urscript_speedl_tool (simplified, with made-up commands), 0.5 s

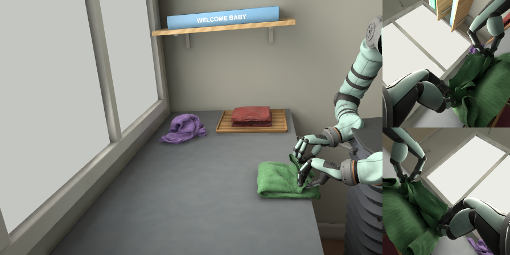R 290 468 970, -64 77 -10, -76 -64 -12, 0, tips 13 27 104, 17 37 104, 4 36 104. L 262 466 829, -55 76 33, 65 64 -40, 0, tips 13 -25 104, 18 -39 104, 5 -38 106. Base. Camera 1290, -3 32 95, 100 9 0

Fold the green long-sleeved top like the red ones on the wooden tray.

right: speedl(in_tool([0.004, -0.013, -0.004, -0.05, 0.00, 0.00]), a=5)
right: rq_move(255)
right: set_thumb([0.000, 0.000, 0.000])
right: set_index([0.000, 0.000, 0.000])
right: set_middle([0.000, 0.000, 0.000])
left: speedl(in_tool([0.004, 0.014, -0.002, 0.05, 0.00, 0.00]), a=5)
left: rq_move(255)
left: set_thumb([0.000, 0.000, 0.000])
left: set_index([0.000, 0.000, 0.000])
left: set_middle([0.000, 0.000, 0.000])
set_base([0.000, 0.000, 0.000])
